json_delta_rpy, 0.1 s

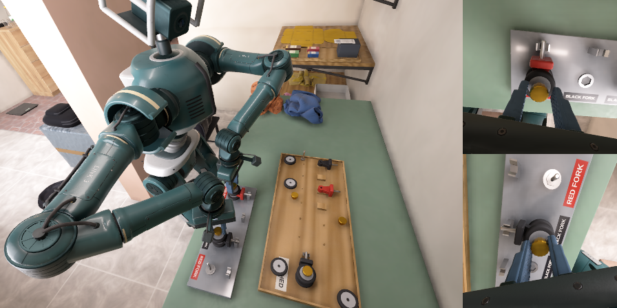R 264 -303 84, -1 -1 -100, -88 -48 1, 25. L 253 -124 82, 0 0 -100, -8 -100 0, 35. Base. Camera 451 -583 703, -28 67 -68, 94 32 -7

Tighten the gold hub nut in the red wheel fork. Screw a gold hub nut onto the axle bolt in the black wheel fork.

{"right": {"position": {"x": 0.6, "y": 0.6, "z": 0.0}, "rotation": {"roll": 0.0, "pitch": 0.1, "yaw": -11.3}, "grip": 0.11}, "left": {"rotation": {"roll": 0.0, "pitch": 0.0, "yaw": 11.4}}}
